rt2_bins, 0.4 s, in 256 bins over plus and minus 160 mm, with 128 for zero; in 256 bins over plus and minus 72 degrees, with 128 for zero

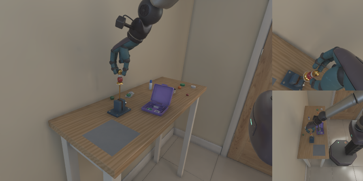R 589 69 179, -1 0 -100, 100 -3 -1, 22, tips 15 28 124, 24 66 126, 6 66 125, -10 41 66, -22 39 60. Base. Camera 189 494 322, 56 -75 -35, -79 -61 5

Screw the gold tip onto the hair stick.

0 128 127 128 128 128 178 196 128 128 128 128 128 128 128 128 128 128 128 128 128 128 128 128 128 128
